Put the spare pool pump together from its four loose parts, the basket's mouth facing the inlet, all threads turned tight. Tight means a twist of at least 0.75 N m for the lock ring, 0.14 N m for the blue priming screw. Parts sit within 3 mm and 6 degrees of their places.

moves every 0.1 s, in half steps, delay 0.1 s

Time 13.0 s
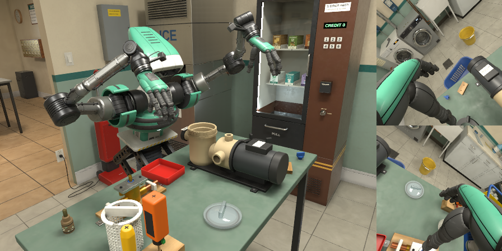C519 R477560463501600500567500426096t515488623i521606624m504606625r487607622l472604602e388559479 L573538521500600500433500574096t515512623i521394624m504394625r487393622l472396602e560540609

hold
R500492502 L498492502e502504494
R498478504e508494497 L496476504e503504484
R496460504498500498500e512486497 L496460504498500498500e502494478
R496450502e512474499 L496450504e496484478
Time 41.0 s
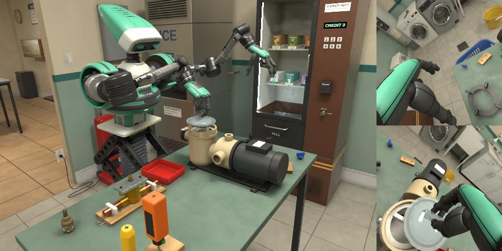C519 R513579519499600500578500437007t514532624i525553626m505554626r490543556l478542551e445539464 L584548569499600500416500554096t515512623i523394624m506394625r490460566l479461560e534549645

R505508538496504498500e528466526
R505514538496504498500e530480526
R502522524e521502516
R499528508e508512503
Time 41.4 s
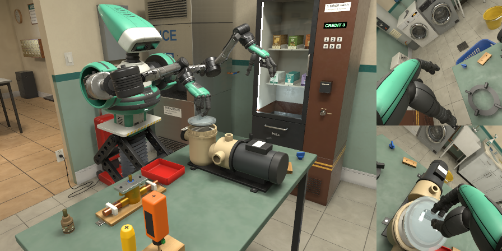C519 R514581526502600497576497435007t514532624i525553626m505554626r490543556l478542551e452535469 L584548569500600500416500554096t515512623i523394624m506394625r490460566l479461560e534549645

R500524500e504508502
R500518500
R500514500
R498514500i496488495
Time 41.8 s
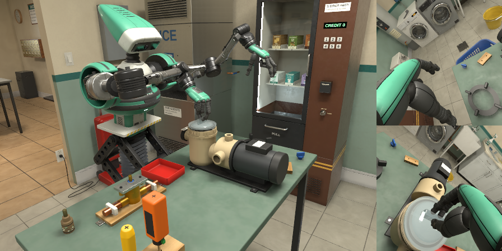C519 R515586527502600497575497434007t514532624i525553626m505554626r490543556l478542551e453537470 L584548569500600500416500554096t515512623i523394624m506394625r490460566l479461560e534549645

hold
hold
Rt502516495i497491497m500492496
Rt500506499i499497499m500497499
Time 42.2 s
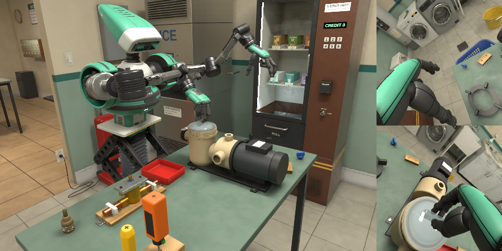C519 R514588527502600497575497435007t514532624i524553626m505554626r490543556l478542551e453538470 L584548569500600500416500554096t515512623i523394624m506394625r490460566l479461560e534549645

Rt500499500i500501500m500501500
Rt500499500
Rt500499500i500502500m500502500
R500498500t500498500i500502500m500502500
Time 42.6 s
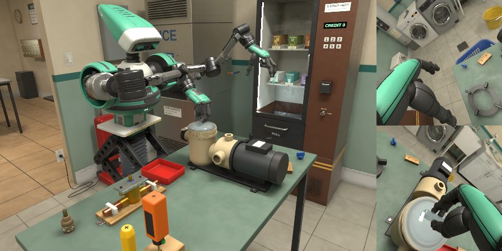C519 R514588527502600497575497434010t514530625i524554626m505555626r490543556l478542551e453538470 L584548569499600500416500554096t515512623i523394624m506394625r490460566l479461560e534549645

R500486500t501495500i500507500m500507500r500499501l500499501
R500470500t501492499i500512499m500511499r501497503l500499504
R500452500t501496500i500511500r500498506l500499503e496470504
R500440500t501500500i500507500m501505500l501499505e492450505
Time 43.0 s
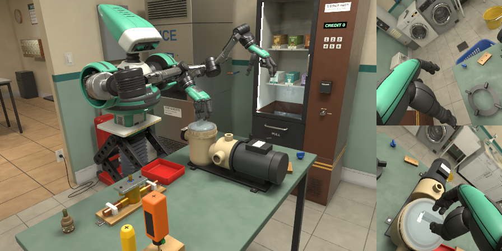C519 R514585527502600497575497434022t515525624i524561626m505562625r490541558l478541553e453536470 L584548569499600500416500554096t515512623i523394624m506394625r490460566l479461560e534549645

R498446500t500503500i500502500r500500503l501499504e488452505
R498460500r500500502l501499504e492474501
R500480500r500500502l500500502e498494500
Rr500500502e500494502
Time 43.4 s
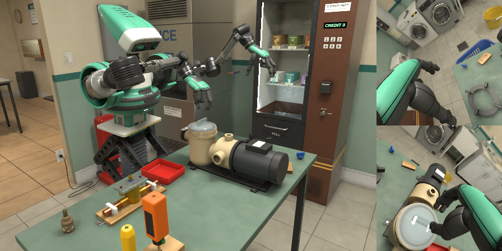C519 R514574527502600497575497435027t515525624i524568626m506567625r490540563l479539558e451528471 L584549569499600500416500554096t515512623i523394624m506394625r490460566l479461560e534549645

Rr500500502l500500501
Rr500500502
hold
hold
B499501497
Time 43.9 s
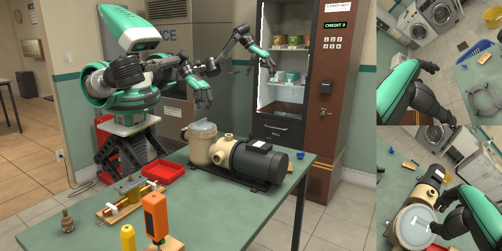C519 R514573527502600497575497434027t515526624i524567626m506567625r490540566l478539560e451527471 L584548569499600500416500554096t515512623i523394624m506394625r490460566l479461560e534549645

B496506486
B492513472
B487521458
B484526447
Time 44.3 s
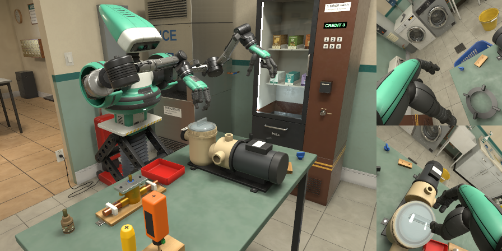C519 R511574525502600497572497430027t515526624i524567626m506567625r490540566l478539560e446527473 L583548563499600500419499559096t515512623i523394624m506394625r490460566l479461560e537549644

B482531438
B481533432
B480535428
B480534428
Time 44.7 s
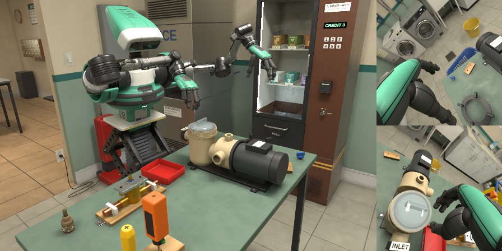C519 R501573527501600497557497418027t515526624i524567626m506567625r490540566l478539560e428527486 L579548551499600500432500573096t515512623i523394624m506394625r490460566l479461560e548549638

B481533432
B483529440
B486525449
R500500498 B489519461
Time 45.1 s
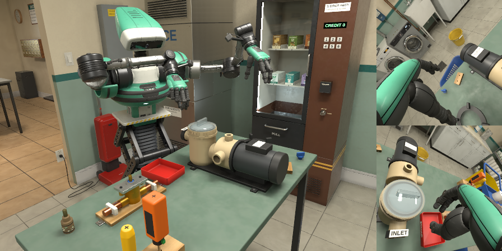C519 R491573530500600496539496408027t515526624i524567626m506567625r490540566l478539560e411527505 L572548538499600500448500585096t515512623i523394624m506394625r490460566l479461560e560549628

B492512474
B496505489
hold
hold
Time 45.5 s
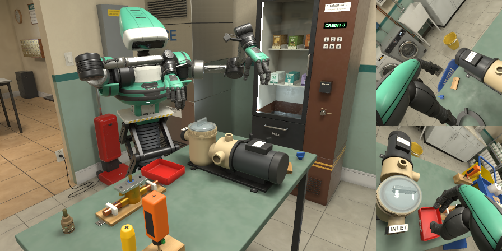C519 R488573531500600496533497406027t515526624i524567626m506567625r490540566l478539560e405527514 L570548533499600500453500588096t515512623i523394624m506394625r490460566l479461560e564549624

hold
hold
hold
hold
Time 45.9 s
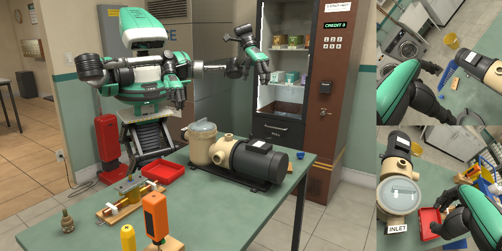C519 R488573531500600497533497406027t515526624i524567626m506567625r490540566l478539560e405527513 L569548533499600500453500588096t515512623i523394624m506394625r490460566l479461560e564549624

hold
hold
R489498485 L510514499t500495501i500508501m500505500
R476498470 L524530498500502500500t500490501i500514501m500511500
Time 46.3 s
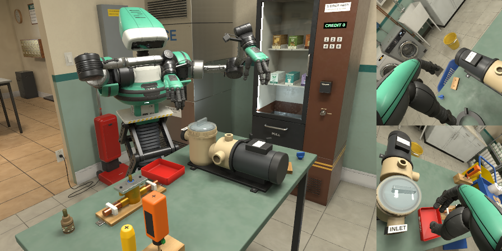C519 R488573531500600497533497406027t515526624i524567626m506567625r490540566l478539560e405527513 L569548533499600500453500588096t515512623i523394624m506394625r490460566l479461560e564549624

R461496451502500500500 L540548497t500489501i501514500m500512500
R450496436 L550562496500504500500t500487500i501511500m500512500
R443496428502500500500 L557572494500504500500t500488500i500512500m500512500
R441494424502500500500t500497500i500503500m500503500 L561576492498504500500t500488500i500513500m500512500
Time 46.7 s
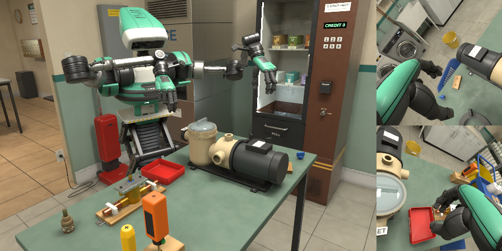C519 R479573519500600498534498406027t515526624i524567626m506567625r490540566l478539560e393529512 L579560532499600500455499589071t515497624i524413625m506409625r490460566l479461560e564552627

R441494422502500500500t500492500i500509500m500509500 L563576492498504498500t500487500i500512500m500512500
R441494424t500487500i500513500m500514500 L563576494500504498500t500489500i500506500m500512500
R443494428502500502500t500487500i500513500m500513500 L563576494500504500500t500490500i500505500m500510500
R450494436 L563578494498504500500t500498500i500504500m500505500
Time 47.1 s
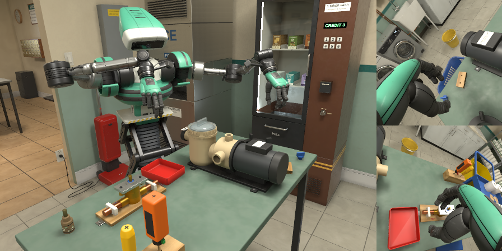C519 R466571502500600499534499406048t515516624i524578626m506579626r490540566l478539560e375533513 L593577531500600500458499591041t515482624i524426625m506425625r490460566l479461560e564557629

R463496451 L563578494498504498500t500497500m500503500
R476498468 L563576494500504498500
R489498485500502500500 L563576494500504498500t500489498i499505499m500506498r500500498l500499498e496512474
R496500496 L563578492500504500500t500499500i500501500m500501500r501500500l500499500
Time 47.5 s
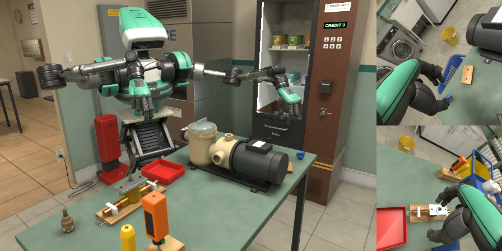C519 R459571493499600500534500406059t515510624i524584626m506584625r490540566l478539560e366536516 L607594529500600500461499592033t515478624i524430625m506430625r490460566l479461560e563562627

R500500500500500500500 L563574492498504498500t500501500i500499500m501498500
L559576492498504498500r500500501
L542576495
L526574496500502498500i500499500
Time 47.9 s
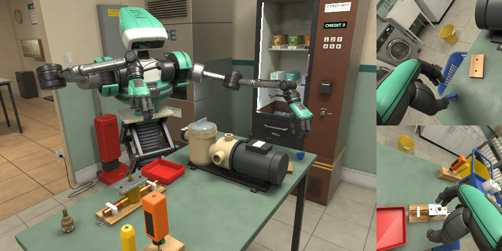C519 R459571492500600500533500406059t515510624i524584626m506584625r490540566l478539560e365536516 L620611528499600500464500593032t515477624i524430625m507429625r490460566l478460560e560565617

L512558497
L502538498
L500518500
L500504500
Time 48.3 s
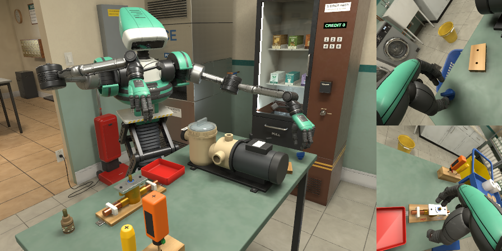C519 R459571492500600500533500406059t515510624i524584626m506584625r490540566l478539560e366536516 L622623527500600500465500594032t515477624i524429625m507429625r490460566l478460560e557568610

hold
hold
L504510502500502500500
L508522503t500498500i500502500m500502500
L506526500500502500500t500496500i500504500m500504500
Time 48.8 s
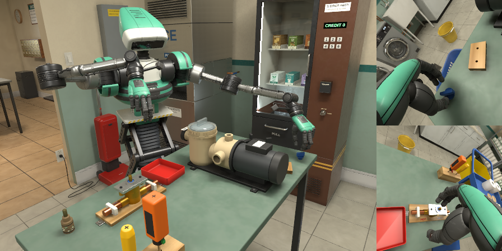C519 R459571492500600500533500406059t515510624i524584626m506584625r490540566l478539560e366536516 L623625528500600500466500594032t515477624i524430625m507429625r490460566l478460560e557568609

L502526500i500504500m500504500
L500524500t500497500i500504500m500504500
L500522502t500499500i500501500m500501500
L500512502t500496500i500502500m499502500r500500499l500500499
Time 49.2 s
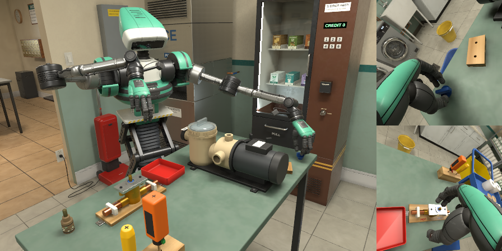C519 R459571492500600500533500406059t515510624i524584626m506584625r490540566l478539560e366536516 L623631528500600500466500594023t515473624i524434625m507434625r490460566l478460560e555569605

L500504500t500499500r500499500l500501500
Lt500498500r500499500
Lt500493498i500504499m500504499r500500498l501500498
Lt500496500i500504500m500504500r500501500l501500500
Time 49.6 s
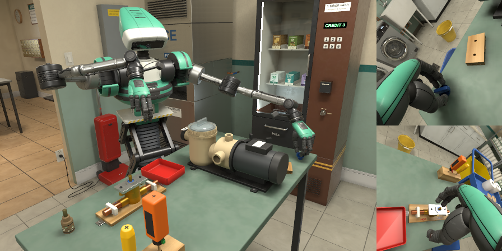C519 R459571492500600500533500406059t515510624i524584626m506584625r490540566l478539560e366536516 L623632528500600500466500594020t515471624i524436625m506435625r490459566l478461560e554569604

Lm500504501
Lt500500501i500503501m500503501r500500501l500500501
Lt500498500i500504500m500505500
Lt500497500i500505500m500505500
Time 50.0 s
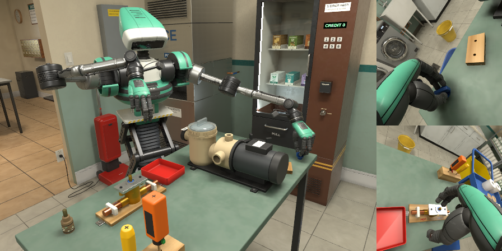C519 R459571492500600500533500406059t515510624i524584626m506584625r490540566l478539560e366536516 L623632528500600500466500594011t515466624i524441626m506441626r490460566l479461560e554569604

Lt500496500i500506500m500505500
Lt500499501i500505500m500505500
Lt500497499i499502499m500502499
Lt501489496i499503498m500504497r500500498l500500498
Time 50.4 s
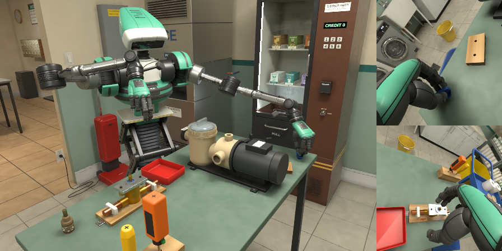C519 R459571492500600500533500406059t515510624i524584626m506584625r490540566l478539560e366536516 L623632528500600500466500594005t515466625i524446626m506446626r490460566l479461560e554569604

Lt502483493i498506497m500506496r500500497l501500497
Lt501483494i498508497m500507496r500500497
Li498509496m499508496r500500497l501499497
Lr500500497
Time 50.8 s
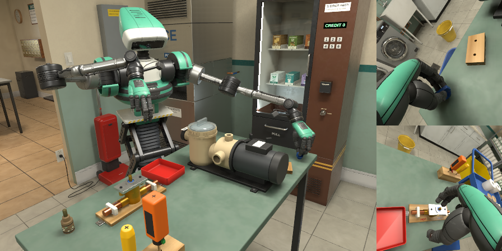C519 R459571492500600500533500406059t515510624i524584626m506584625r490540566l478539560e366536516 L623632528500600500466500594003t516463624i523445625m507445625r490460563l479461557e554569604

Li499509497r500500497l500500498
Lr500500497l500500498
hold
L500488500r500499498l500499498
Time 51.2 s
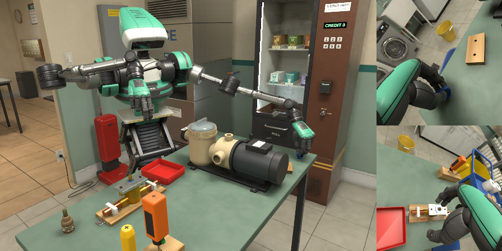C519 R459571492500600500533500406059t515510624i524584626m506584625r490540566l478539560e366536516 L623632528500600500466500594003t515463624i524445625m506445625r490460559l479460554e554569604

L498470500
L490448497
L472430494r499499499l500499499
L453420491500498502500e524486560
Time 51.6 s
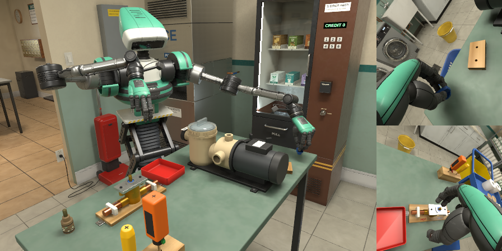C519 R459571492499600500533500406059t515510624i524584626m506584625r490540566l478539560e366536516 L622624527501600500466500594003t515463624i524445625m506445625r490459558l479459552e557569608

L437422487500496502500
L425430483500496500500r500499499
L415442480500496502500
L407452477500496502500
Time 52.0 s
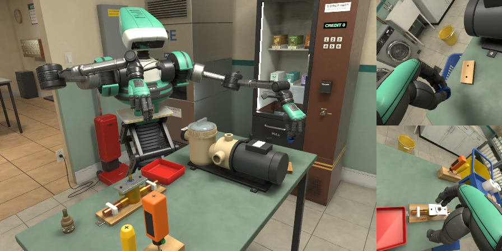C519 R459571492500600500533500406059t515510624i524584626m506584625r490540566l478539560e366536516 L610609525501600500464500593003t515463624i524445625m506445625r490458557l478459552e561566620

L403458477500496502500
L403462477500496502500
L403462477500496502500
L403462477500496500500e501490488
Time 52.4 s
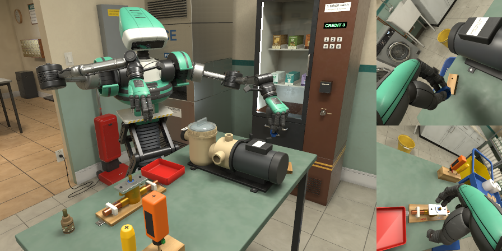C519 R459571492499600500533500406059t515510624i524584626m506584625r490540566l478539560e366536516 L590600520500600500461500592003t515463624i524446625m506445625r490458556l478459551e562565624

L404464475500496500500
L404464475500496502500
L403464477500496502500
L405464479502496500500
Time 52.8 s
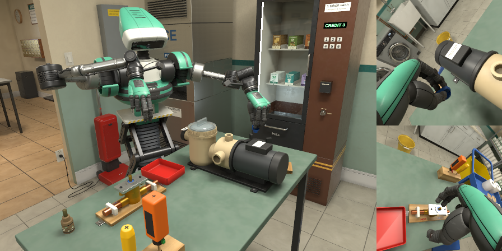C519 R459571492499600500533500406059t515510624i524584626m506584625r490540566l478539560e366536516 L566591514500600499457501590003t515463624i524446625m506445625r490458556l478459551e561564620

L411466480502496500500
L427472483
L449480486500498500500
L471488492
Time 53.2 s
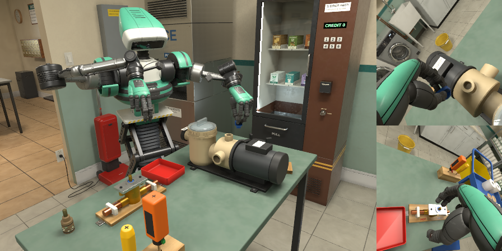C519 R459571492500600500533500406059t515510624i524584626m506584625r490540566l478539560e366536516 L548584510500600500455500589003t515463624i524446625m506445625r490458556l478459551e559564611

L488494499
hold
hold
L500500500
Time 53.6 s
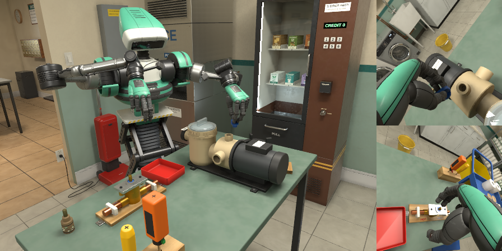C519 R459571492500600500533500406059t515510624i524584626m506584625r490540566l478539560e366536516 L546583509501600500454500589003t515463624i524446625m506445625r490458556l478459551e558563608

L492500495498500500500
L481500489496500500500e498496494
L471504484494500498500
L467508480492500497500
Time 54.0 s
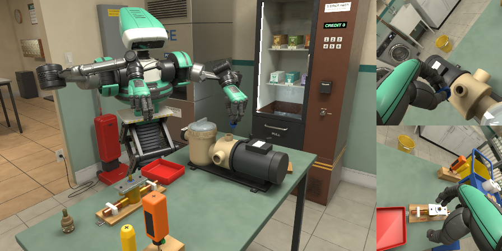C519 R459571492499600500533500406059t515510624i524584626m506584625r490540566l478539560e366536516 L543583508501600498454502589003t515463624i524446625m506445625r490458556l478459551e558563608

L471514484494500498500
L484520493
L496518498498500500500
L500510500
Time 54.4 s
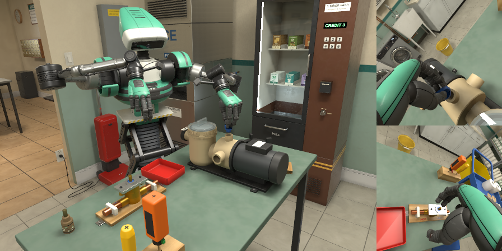C519 R459571492500600500533500406059t515510624i524584626m506584625r490540566l478539560e366536516 L538587505502600495454506589003t515463624i524446625m506445625r490458556l478459551e556565605

hold
hold
Lt503484494i497509496m500507497r500499499
L500502502
L502510502
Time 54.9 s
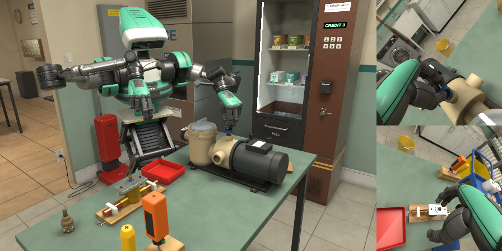C519 R459571492500600500533500406059t515510624i524584626m506584625r490540566l478539560e366536516 L538588505502600494454506589003t515463624i524445625m506445625r490458556l478459551e556566606

L502516502
L500516502
L500512500
L498508500502502500500
